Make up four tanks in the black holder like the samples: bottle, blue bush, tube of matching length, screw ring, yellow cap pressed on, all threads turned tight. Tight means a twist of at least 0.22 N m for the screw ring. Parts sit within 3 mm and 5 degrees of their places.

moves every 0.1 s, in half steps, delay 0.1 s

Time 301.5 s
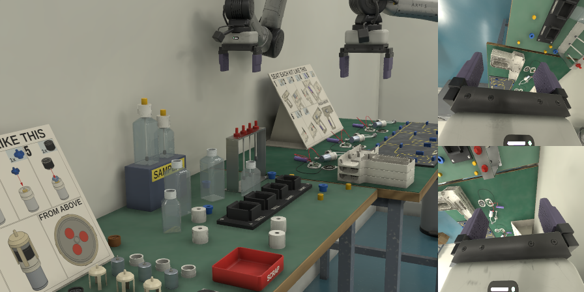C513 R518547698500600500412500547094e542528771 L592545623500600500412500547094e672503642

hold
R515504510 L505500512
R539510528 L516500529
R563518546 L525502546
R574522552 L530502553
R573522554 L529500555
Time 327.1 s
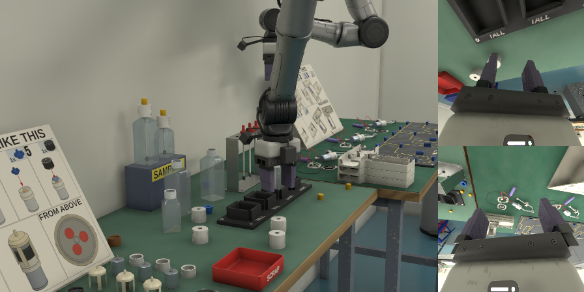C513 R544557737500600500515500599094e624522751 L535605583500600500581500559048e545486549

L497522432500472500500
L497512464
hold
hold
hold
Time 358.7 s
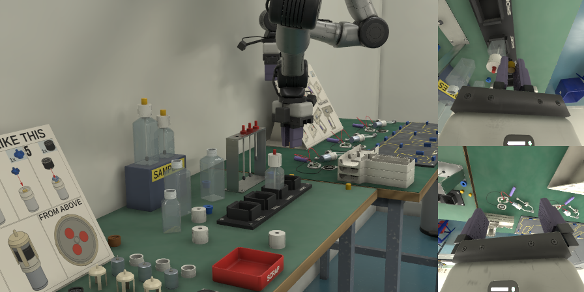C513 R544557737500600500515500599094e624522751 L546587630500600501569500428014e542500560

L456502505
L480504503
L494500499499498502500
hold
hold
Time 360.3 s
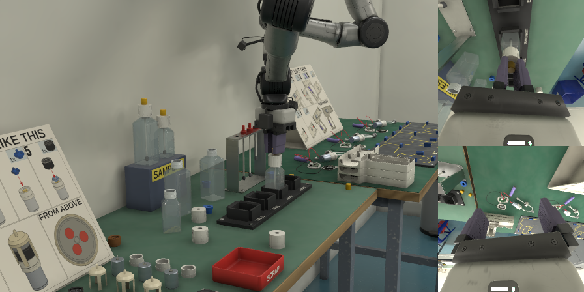C513 R544557737500600500515500599094e624522751 L537593630500600500573501431014e538500563

hold
hold
L501500503500500500500
hold
hold
hold
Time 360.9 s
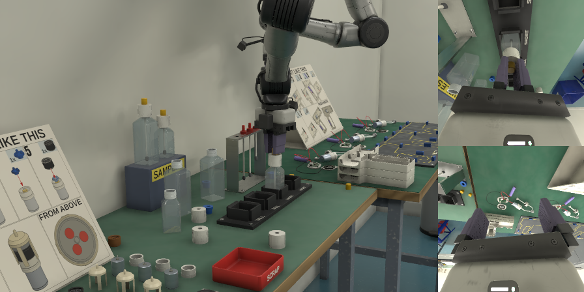C513 R544557737500600500515500599094e624522751 L537593631500600500573501431014e538501563

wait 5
L500500500500500500540
L500500500500500500540
L500500500500500500540
L500500500500500500540
L500500500500500500540
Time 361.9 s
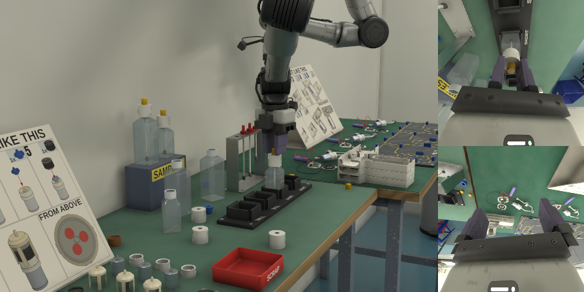C513 R544557737500600500515500599094e624522751 L537593631500600500573500431029e538501563

L500500500500500500536
hold
hold
hold
hold
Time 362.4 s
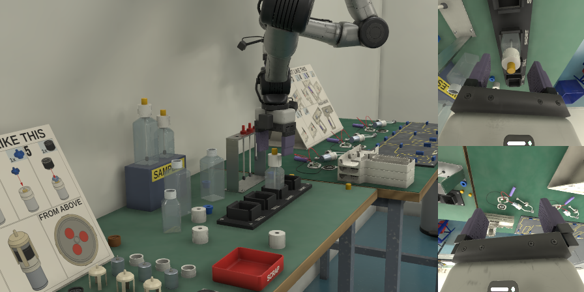C513 R544557737500600500515500599094e624522751 L537593631500600500573500431070e538501563

L491492495
L474478485
L442472473
L410478460
L390484451
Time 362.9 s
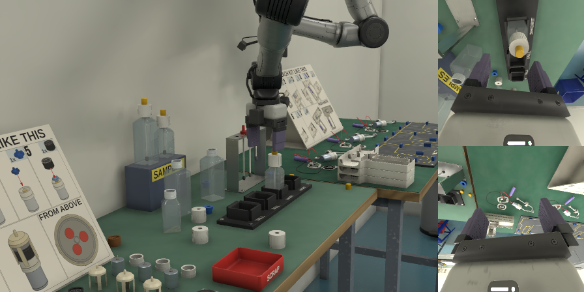C513 R544557737500600500515500599094e624522751 L531589628500600500573500431070e536497560

L384488450
L386488451
L386486451
L384486450
L386488451500498500500
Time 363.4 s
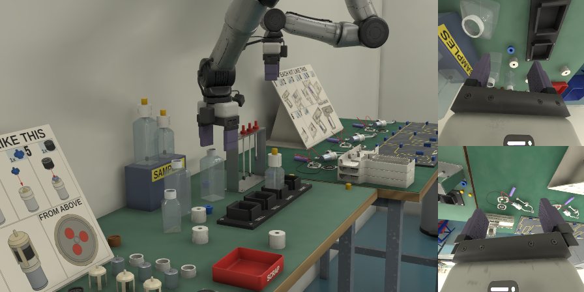C513 R544557737500600500515500599094e624522751 L498585613500600500573500431070e526487557

L397488455
L419490464
L446494477
L475498491
hold
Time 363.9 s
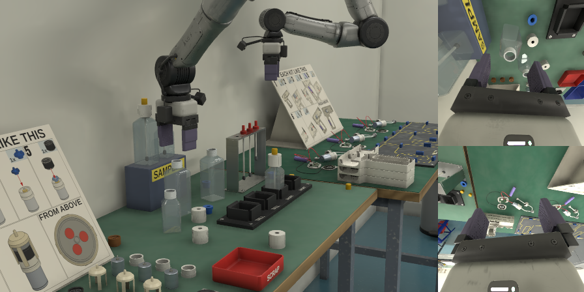C513 R544557737500600500515500599094e624522751 L476583604500600500573500432070e519483559

hold
hold
L501530498498496499500
L501562498498494499500
L504582502500496500500
L502580501
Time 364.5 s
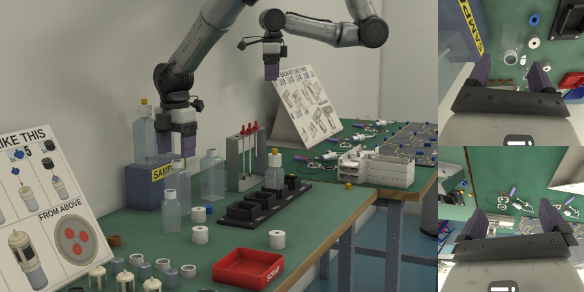C513 R544557737500600500515500599094e624522751 L476589604500600500575499433070e518487563

L500564500
L498542499
L498522499
hold
L500500500
